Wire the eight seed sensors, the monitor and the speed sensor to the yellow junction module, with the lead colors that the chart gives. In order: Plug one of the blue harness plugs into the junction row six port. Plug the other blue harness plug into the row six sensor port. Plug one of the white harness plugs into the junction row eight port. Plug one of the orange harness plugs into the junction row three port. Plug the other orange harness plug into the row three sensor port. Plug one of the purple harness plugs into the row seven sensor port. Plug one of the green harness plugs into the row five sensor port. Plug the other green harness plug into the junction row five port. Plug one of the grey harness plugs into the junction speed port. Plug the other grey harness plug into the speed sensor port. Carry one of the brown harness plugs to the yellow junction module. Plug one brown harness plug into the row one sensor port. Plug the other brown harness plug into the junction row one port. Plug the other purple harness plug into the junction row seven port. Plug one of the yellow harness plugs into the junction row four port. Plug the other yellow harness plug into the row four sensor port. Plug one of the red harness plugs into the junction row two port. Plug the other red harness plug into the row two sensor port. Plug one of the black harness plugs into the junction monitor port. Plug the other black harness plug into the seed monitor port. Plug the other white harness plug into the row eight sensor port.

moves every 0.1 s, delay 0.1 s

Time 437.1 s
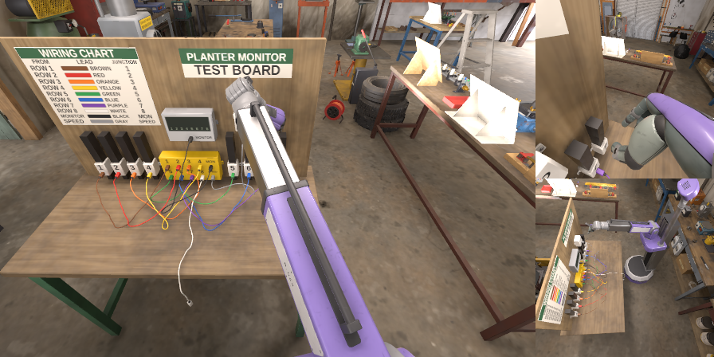C542 R508613450492585552600510498014t515525622i515571623m506536587r491532578l482532570e493577399

R491505457499500497500
R487508444499499496500
R480511438498497496500
R476514441496495497500
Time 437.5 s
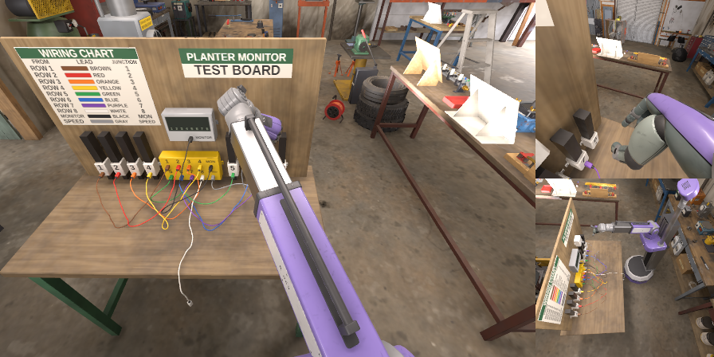C542 R504616435495586551600506499014t515525622i515571623m506536587r491532578l482532570e489580384

R468520448494490497500
R461524456493486498500
R456527462492483499500
R454529467491481499500
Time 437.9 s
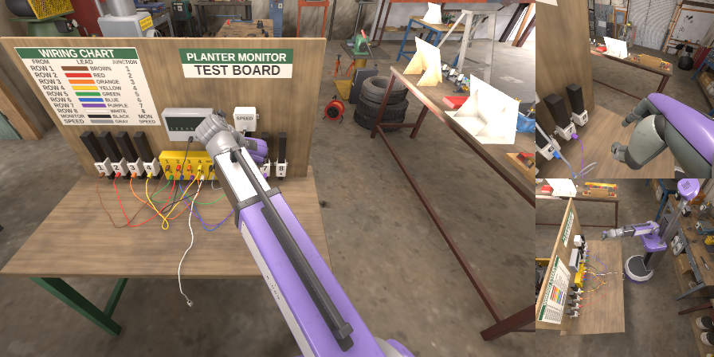C542 R491624413493589545599502512014t515525622i515571623m506536587r491532578l482532570e480587363

R452529468491480498500
R451529468491480497500
R452529468491479497500
R453530467490478496500
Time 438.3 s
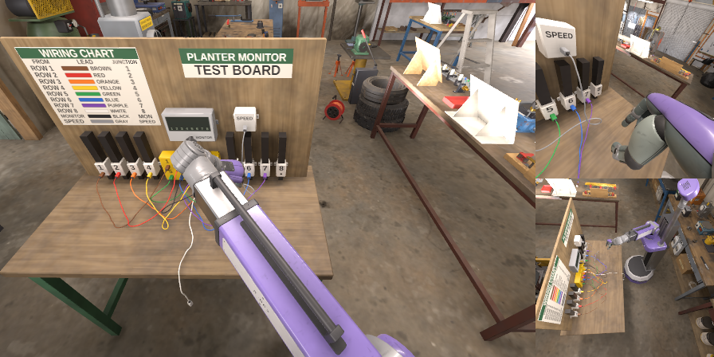C542 R471636399486594531592501538014t515525622i515571623m506536587r491532578l482532570e469595350

R454529466489477495500
R455530464489476493500
R457530461488475490500
R458531460488474488500
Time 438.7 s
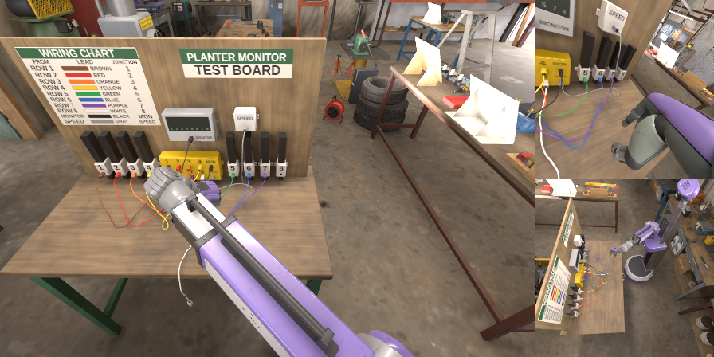C542 R451649384487598513576501565014t515525622i515571623m506536587r491532578l482532570e458604340

R458530459489474487500
R458530459490474486500
R458532458491473485500
R459535458492472484500
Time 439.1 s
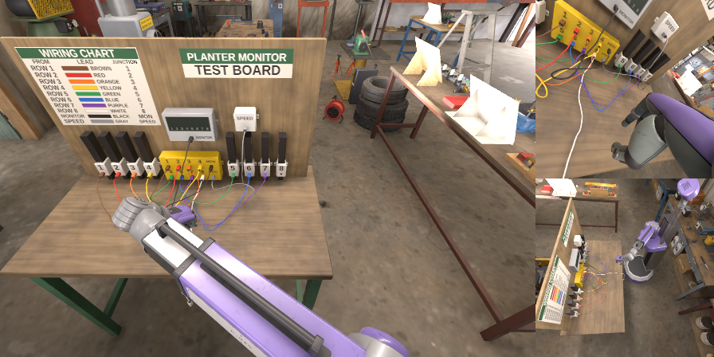C542 R434662367506600496547501588014t515525622i515571623m506536587r491532578l482532570e443613329

R463538459494471483500
R467542460496471482500
R471548460499470481500
R475551461501470481500
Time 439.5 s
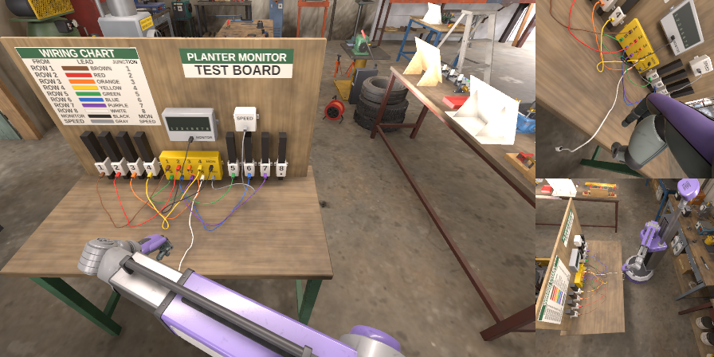C542 R418681348537593498503501600014t515525622i515571623m506536587r491532578l482532570e424633309

R479554463503470481500
R484556467505472482500
R493561475507476484500
R501564485508480487500
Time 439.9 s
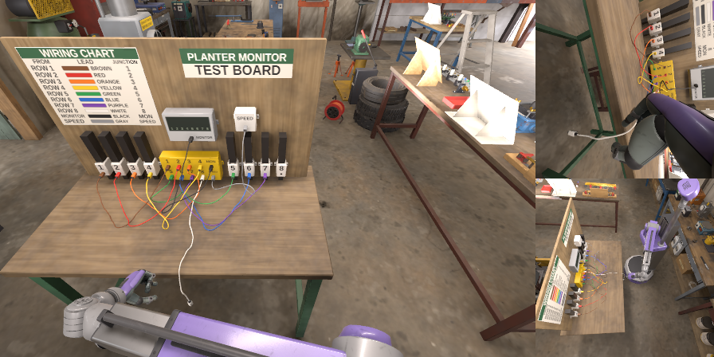C542 R410703334558578523462501592014t515525622i515571623m506536587r491532578l482532570e419658291

R510565496509486489500
R514560503509490492500
R511538503506495496500
R505513501502498499500
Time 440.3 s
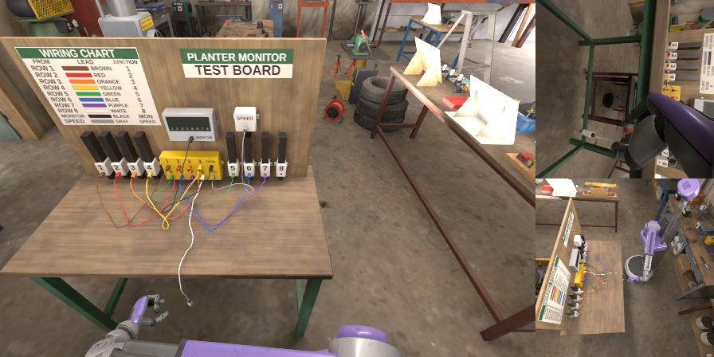C542 R413727333562566542446497584014t515525622i515571623m506536587r491532578l482532570e422680286

hold
hold
hold
R500499501
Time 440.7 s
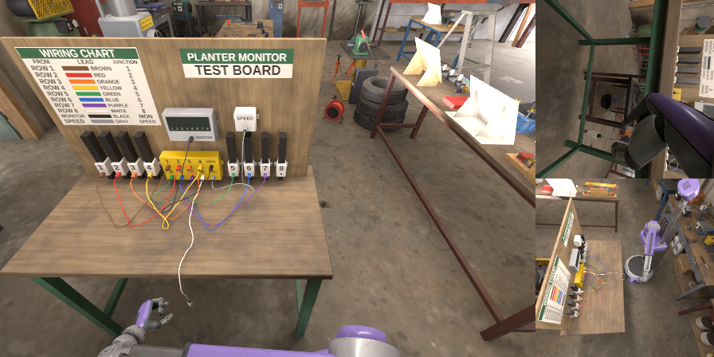C542 R414730334562564545444496583014t515525622i515571623m506536587r491532578l482532570e423684285

hold
R500499501
hold
hold
hold
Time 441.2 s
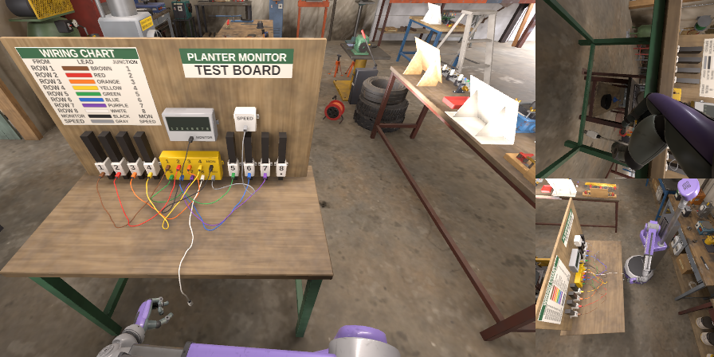C542 R414730334562564545444496583014t515525622i515571623m506536587r491532578l482532570e423684286

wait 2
Re499501500
hold
Re499501500
R501498501e500501501
Re500503499
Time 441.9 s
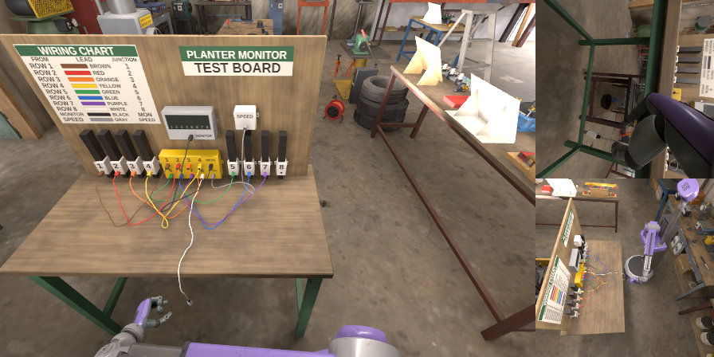C542 R414727334562564545444496583014t515525622i515571623m506536587r491532578l482532570e423682286

Re500502500
Re500503499
Re500503499
Re500504499
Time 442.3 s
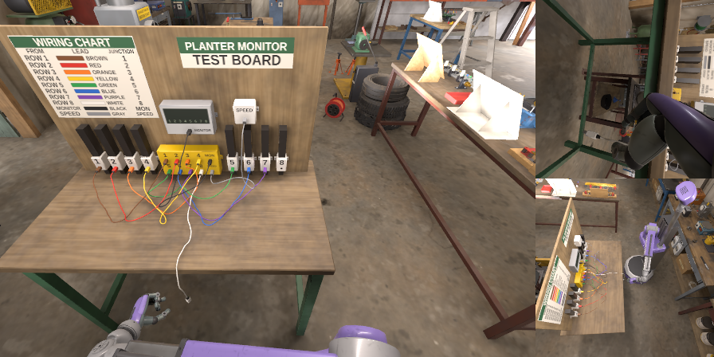C542 R414720334562564545444496583014t515525622i515571623m506536587r491532578l482532570e423675286

Re500504499
Re500504499
Re500504499
R501499500e500504499
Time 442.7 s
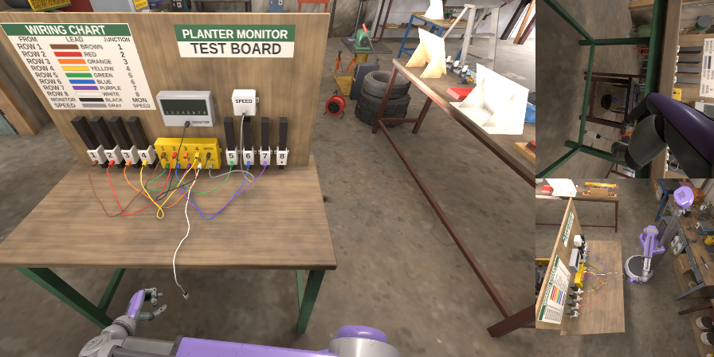C542 R414709334562564544444496583014t515525622i515571623m506536587r491532578l482532570e424666286

Re500504499
Re500504499
Re500504499
Re500504500
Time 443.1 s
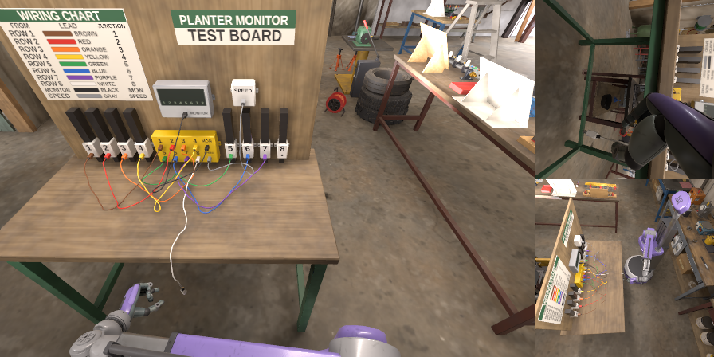C542 R414700334562564545444496583014t515525622i515571623m506536587r491532578l482532570e424658286

Re500505500
R501500500e500504500
Re500504500
Re499503500
